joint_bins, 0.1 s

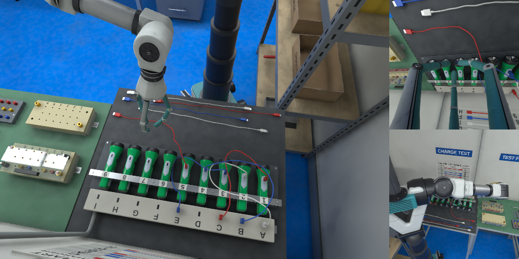R joints -36 77 -7 140 31 -81 36, 311 -438 931, 16 -26 -95, 93 36 6, 24, tips 0 -19 200, 17 9 200, -16 9 200. Torso joints 518. Base. Camera 668 -430 1594, -39 17 -91, 40 92 0

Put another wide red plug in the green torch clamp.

132 132 117 127 127 124 122 36 128 128 128 128 128 128 128 128 128 128 128 128 128
